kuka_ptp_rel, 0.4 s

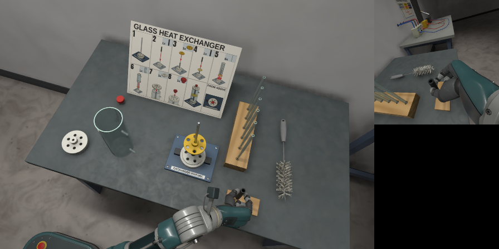R joints 18 24 47 85 -2 -53 69, 498 -686 142, 77 -15 -62, -18 -98 1, 4, tips 15 33 124, 16 57 126, 7 45 63, -10 42 56, -22 42 51. Torso joints 664. Base. Camera 289 -538 918, 45 9 -89, 28 -96 4

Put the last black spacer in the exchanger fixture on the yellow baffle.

PTP_REL {A1 -2.70, A2 2.49, A3 3.45, A4 9.22, A5 4.76, A6 -9.50, A7 -2.49}
GRIP(0.0)
